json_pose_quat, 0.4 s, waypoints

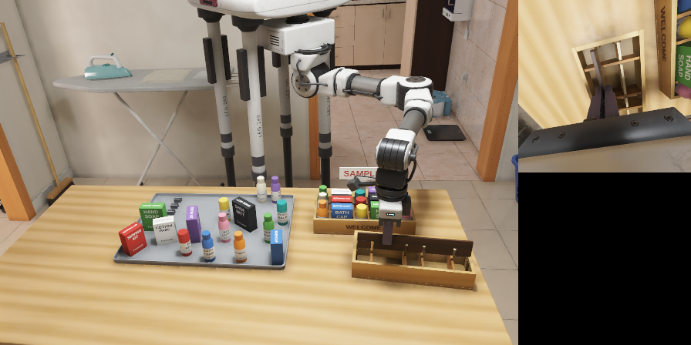R 796 -210 97, 1 0 -100, -70 71 -1, 4. Base. Camera 1364 -864 759, -76 43 -49, 53 85 -7
{"arm": {"position": [0.796, -0.210, 0.097], "rotation": [0.003, -0.378, 0.926, -0.002], "gripper": 0.004}, "base": [0.000, 0.000, 0.000]}

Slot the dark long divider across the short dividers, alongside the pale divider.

{"arm": {"position": [0.795, -0.210, 0.095], "rotation": [-0.017, -0.375, 0.927, -0.011], "gripper": 0.000}}
